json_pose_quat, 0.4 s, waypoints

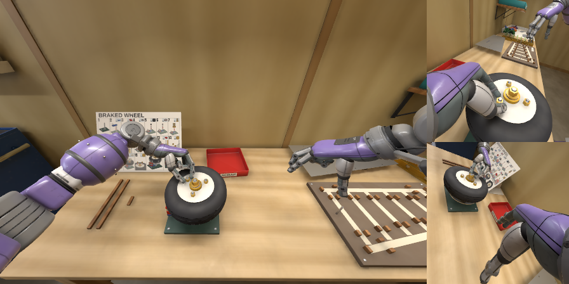R 416 -266 1070, 0 0 -100, 70 71 0, 96, tips 15 -12 123, 23 106 124, 6 106 125, -10 40 66. L 491 91 990, -57 -39 -73, -56 83 0, 6, tips 17 -34 124, 16 -63 124, 6 -45 63, -10 -43 56. Base. Head 0 34. Camera 164 0 1359, 83 0 -56, 0 -100 0
{"right": {"position": [0.416, -0.266, 1.070], "rotation": [0.002, 0.381, 0.925, 0.000], "gripper": 0.096, "thumb": [0.015, -0.012, 0.123], "index": [0.023, 0.106, 0.124], "middle": [0.006, 0.106, 0.125], "ring": [-0.010, 0.040, 0.066]}, "left": {"position": [0.491, 0.091, 0.990], "rotation": [0.352, 0.273, -0.889, 0.110], "gripper": 0.006, "thumb": [0.017, -0.034, 0.124], "index": [0.016, -0.063, 0.124], "middle": [0.006, -0.045, 0.063], "ring": [-0.010, -0.043, 0.056]}, "base": [0.000, 0.000, 0.000], "head": [0.001, 0.600]}

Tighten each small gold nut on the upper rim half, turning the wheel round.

{"right": {"index": [0.023, 0.106, 0.125], "middle": [0.007, 0.107, 0.125]}, "left": {"position": [0.492, 0.089, 0.989], "rotation": [0.348, 0.293, -0.883, 0.114], "gripper": 0.000, "thumb": [0.016, -0.041, 0.121], "index": [0.017, -0.057, 0.123], "middle": [0.006, -0.043, 0.070], "ring": [-0.010, -0.041, 0.062]}}
